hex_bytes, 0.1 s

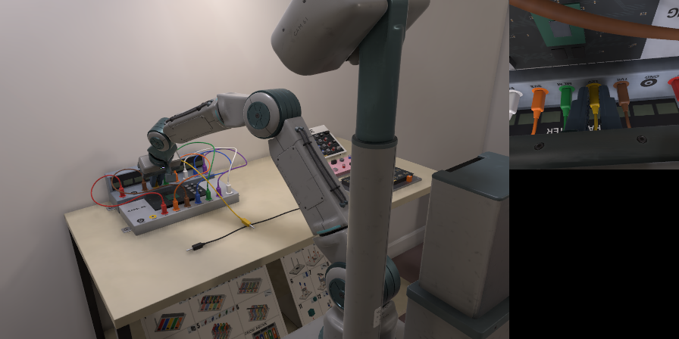R -323 505 1141, -32 82 48, -83 0 -55, 11. Base. Camera 570, -2 39 92, 100 5 0

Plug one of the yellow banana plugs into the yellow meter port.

800800800800800800FFF800800800
